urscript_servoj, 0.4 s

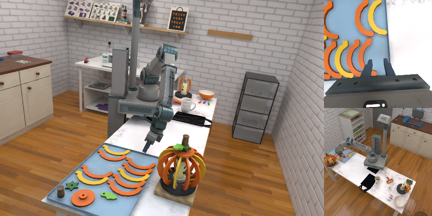R joints 71 51 -12 87 -9 52 -59, 102 -545 83, -31 11 -94, 26 97 3, 33. Torso joints 566. Base. Camera 133 -1581 738, 2 92 -38, 99 2 11
servoj([1.2366, 0.8922, -0.2142, 1.5271, -0.1559, 0.9085, -1.0246])
rq_move(179)
set_torso([0.566])
set_base([0.000, 0.000, 0.0000])

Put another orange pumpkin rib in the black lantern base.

servoj([1.3173, 1.0794, -0.2206, 1.2272, -0.1371, 1.0018, -1.0420])
set_base([0.000, 0.000, -0.0004])
